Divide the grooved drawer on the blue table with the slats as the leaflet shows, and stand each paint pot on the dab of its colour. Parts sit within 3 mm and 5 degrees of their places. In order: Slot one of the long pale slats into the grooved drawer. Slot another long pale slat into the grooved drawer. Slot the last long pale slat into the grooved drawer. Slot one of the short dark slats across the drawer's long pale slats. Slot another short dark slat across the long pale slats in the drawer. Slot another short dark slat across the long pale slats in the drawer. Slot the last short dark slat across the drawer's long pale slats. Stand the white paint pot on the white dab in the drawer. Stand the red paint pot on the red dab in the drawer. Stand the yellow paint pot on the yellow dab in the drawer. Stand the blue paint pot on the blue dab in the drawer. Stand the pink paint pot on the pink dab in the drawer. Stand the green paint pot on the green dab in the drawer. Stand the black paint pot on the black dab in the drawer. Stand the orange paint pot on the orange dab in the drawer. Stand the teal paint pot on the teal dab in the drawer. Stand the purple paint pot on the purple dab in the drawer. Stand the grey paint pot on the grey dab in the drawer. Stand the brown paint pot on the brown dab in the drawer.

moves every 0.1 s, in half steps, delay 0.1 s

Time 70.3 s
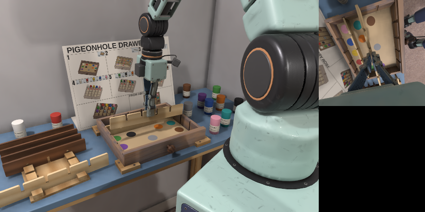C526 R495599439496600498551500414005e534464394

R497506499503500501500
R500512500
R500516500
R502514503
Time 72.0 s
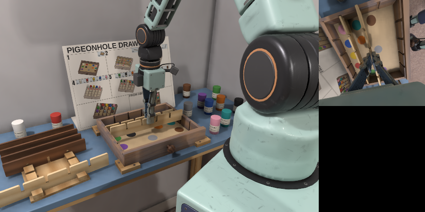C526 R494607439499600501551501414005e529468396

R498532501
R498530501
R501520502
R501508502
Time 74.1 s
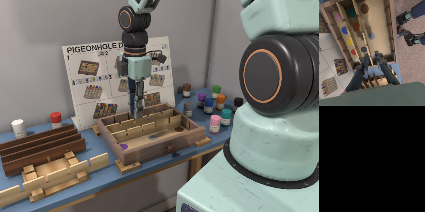C526 R479593422499600502553502415024e524458382

R415500404497496499500
R416500406
R415500404500496500500
R414500402500494500500
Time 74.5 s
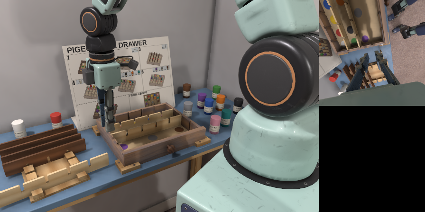C526 R460593401500600501555501416024e513457375

R414502402497496499500
R418506409497496499500
R424510415498496501500
R441520433
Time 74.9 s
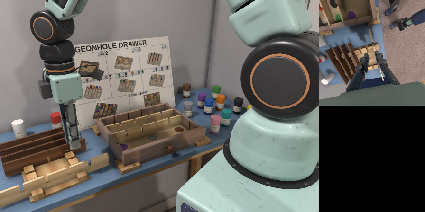C526 R442594381500600500558500418024e501461368

R464530459
R485530483
R497522495
R500512500
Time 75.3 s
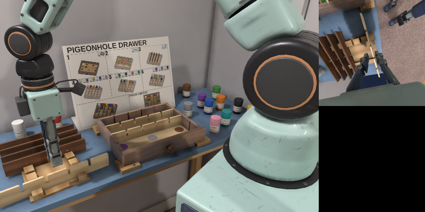C526 R437600375500600500558500418024e495465367

hold
R500500500500498500500
hold
hold
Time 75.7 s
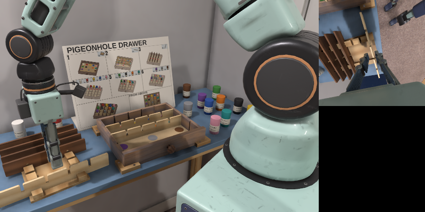C526 R437600375500600500558500419024e495465367

R500512500
R500524500
R500538500
R501546502
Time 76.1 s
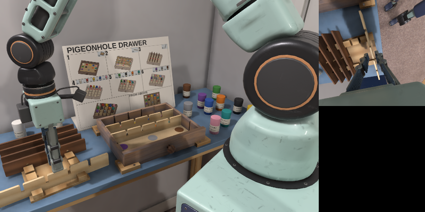C526 R437605375500600500558500419024e492468368

R500540500
R500526500500500500490
R500514500
hold
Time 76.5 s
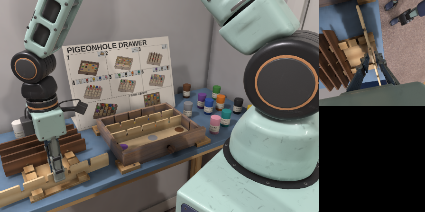C526 R437612375500600500559500419014e489471369

R500502500
R500500500501500502486
hold
R500500500500500500500
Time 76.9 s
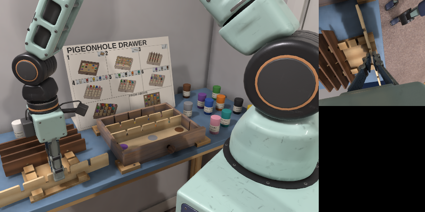C526 R437612375500600500558500419006e489471369

hold
hold
hold
hold
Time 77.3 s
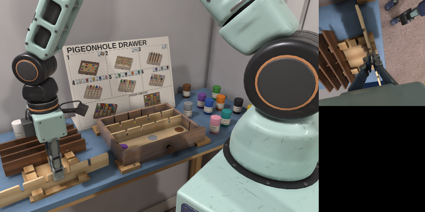C526 R437612375500600500558500419005e489471369

hold
R500488500
R500472500
R500450500
R500438500
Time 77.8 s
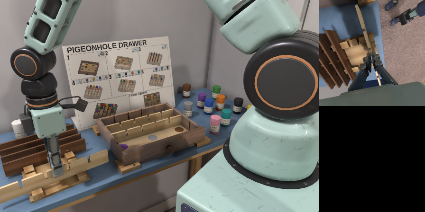C526 R437606375500600500559500419005e492468368

R500446500
R500464500
R500484500
hold
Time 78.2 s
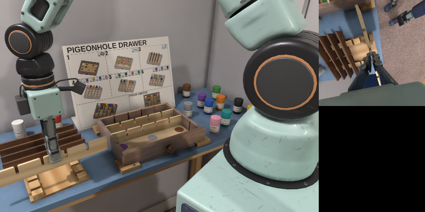C526 R437598375500600500558500419005e497463366

hold
R510498508
R522498517
R541496534498502501500
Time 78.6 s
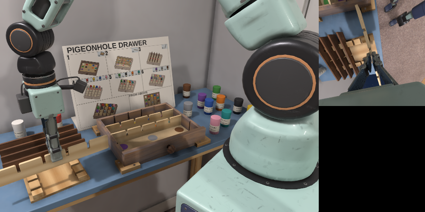C526 R440597377500600500558500419005e498463367

R560496550
R578494565498504501500
R590494572500504500500
R594496576500504500500
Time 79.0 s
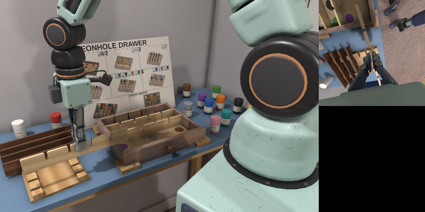C526 R456596390499600499556500417005e509458373

R594498576500504500500
R593498578498504501500
R593500575498504501500
R593502578500504500500
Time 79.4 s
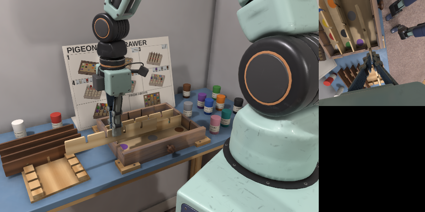C526 R476596407497600498554500416005e523456379

R592502576500504500500
R585504568500504500500
R577506563500504500500
R556508548500504500500
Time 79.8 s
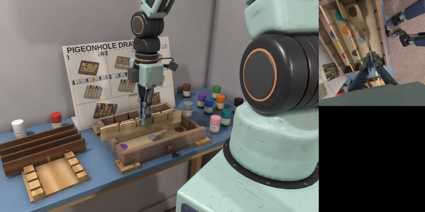C526 R496597422497600498552500414005e534457385

R536510530
R520512514
R509508507
R502504503
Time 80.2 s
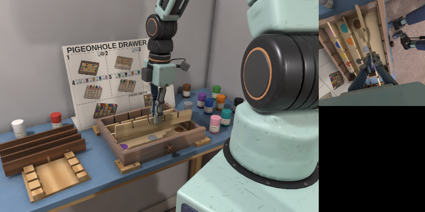C526 R501599427497600498551500414005e536459388

hold
hold
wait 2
R502502499503500501500
R502506496
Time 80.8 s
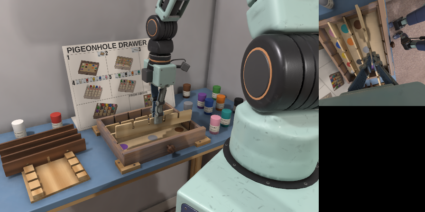C526 R501599427497600498551500414005e536459388

R501512497
R500516500
R502512503
R504506502
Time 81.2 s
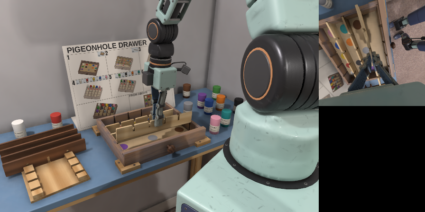C526 R501602427497600499551501414005e536460389

R503506501502500496500
R500510500504498495500
R500514500504500495500
R497514499
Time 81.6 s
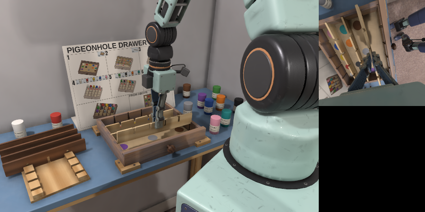C526 R501604427499600501551501414005e532461389

hold
R500502500
R500500500500500500500
R500500500
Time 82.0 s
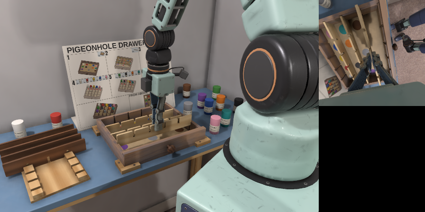C526 R501606427500600501551501414005e531461390

R500502500
R500506500
R500514500
R500526500
R500532500
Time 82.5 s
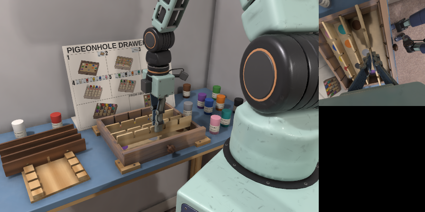C526 R501608427500600501551501414005e530463392

R500528500
R498518501
R500508500
hold
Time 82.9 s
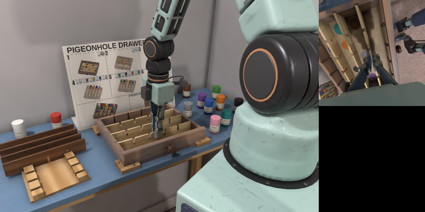C526 R501613427500600501551501414005e529466394

R500506500
hold
R500506500500500500518
hold
hold
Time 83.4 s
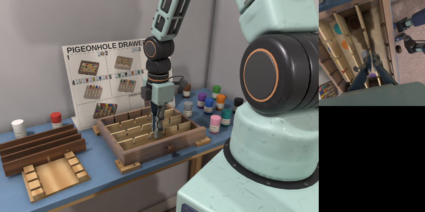C526 R501613427500600501551501414012e528466394

hold
R500496500
R500486500
R500472500
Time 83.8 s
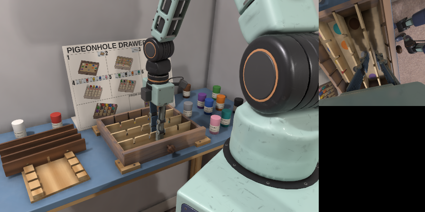C526 R501613427500600501551501414024e529465394

R495446499
R483424494
R455424483499498498500
R424438473
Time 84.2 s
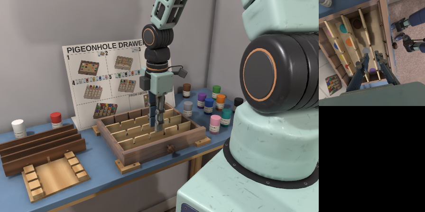C526 R499600426500600502551502414024e531458385

R400466464497496499500
R388486460498496501500
R382496458500496500500
R379498458500496500500
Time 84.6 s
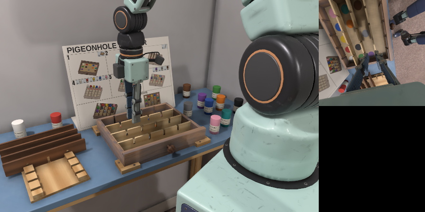C526 R476593418500600501553501416024e520458381

R382500458498496501500
R385502459498496501500
R382502458501496502500
R385502459501496502500
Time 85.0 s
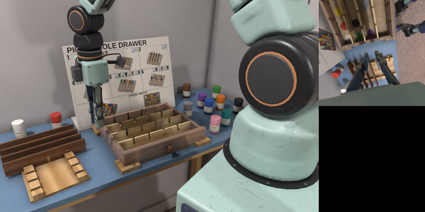C526 R450593409501600500556500417024e506465380

R394508463498496501500
R410518470498496501500
R438528479
R470532488
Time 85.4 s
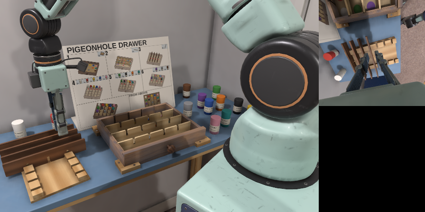C526 R428596401501600500559499419024e493474379

R491524496
R498514501
R501506502501500502500
hold
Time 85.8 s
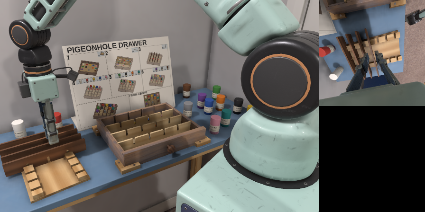C526 R426600400500600500558500419024e492476379

hold
R500510500
R500524500
R501540502
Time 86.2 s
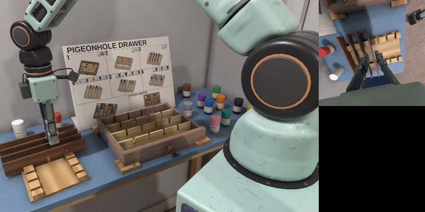C526 R426602400500600500558500419024e491477380

R501548502
R503542501
R501528502500500500490
R500514500
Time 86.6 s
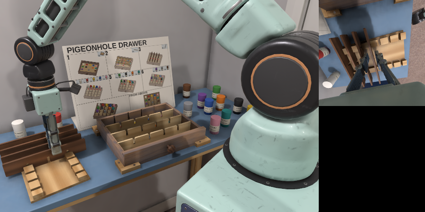C526 R426611401500600500558500419024e488482381

R500508500
hold
hold
R499498498501502502486
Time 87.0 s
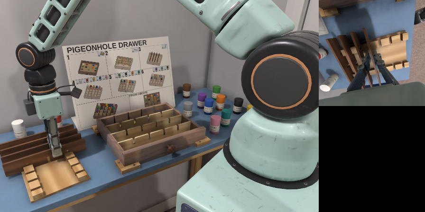C526 R427613401500600500558500419014e488483382

R499500498
R500500500500500500500
hold
hold
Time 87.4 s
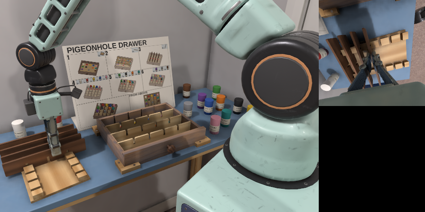C526 R426612401500600500558500419005e488483381

hold
hold
hold
R500488500
R500472500
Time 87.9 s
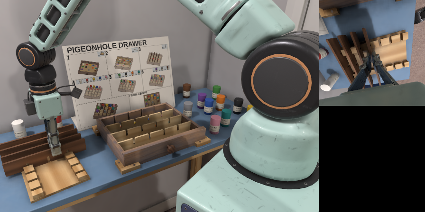C526 R426612401500600500558500419005e488482381

R500450500
R500438500
R500446500
R500466500
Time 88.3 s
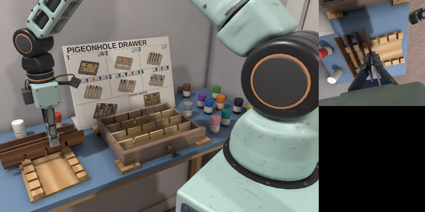C526 R426601401499600500558501419005e492476379

R498484501
R500494500
hold
hold
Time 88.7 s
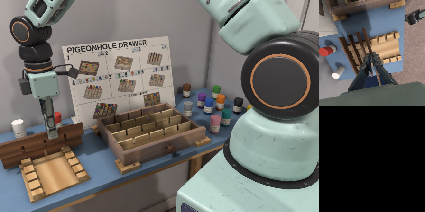C526 R426598401500600500558500418005e493475379

R513500506500506500500
R527498514500514500500
R550496526500528500500
R573494536500538500500
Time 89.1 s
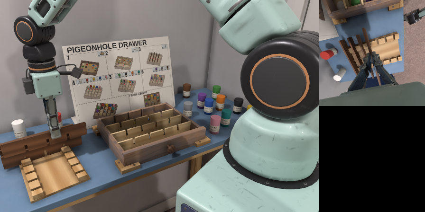C526 R430598403500600500551500414005e496472379

R593494547500548500500
R606494553499556498500
R610494556499560498500
R611494557499560498500
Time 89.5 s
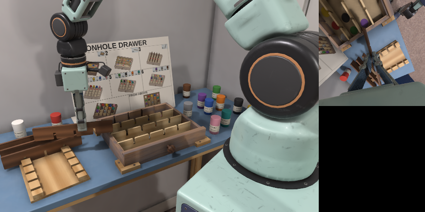C526 R452596413499600500515500401005e507464380

R612496555499560498500
R612498555499560498500
R610498556499560498500
R611500557499560498500
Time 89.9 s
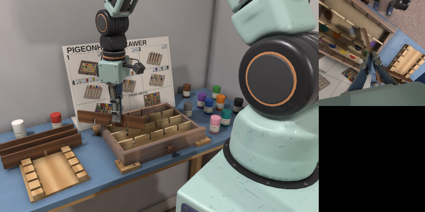C526 R476596425500600500469500405005e517460382

R610500556502558499500
R609502554502558499500
R602502551499556498500
R594504549499550498500
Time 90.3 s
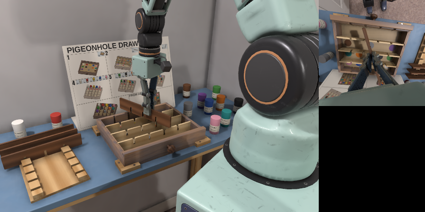C526 R500596437499600500431500428005e525460386

R571508537502538499500
R547510523502524499500
R523510512502514499500
R510508506
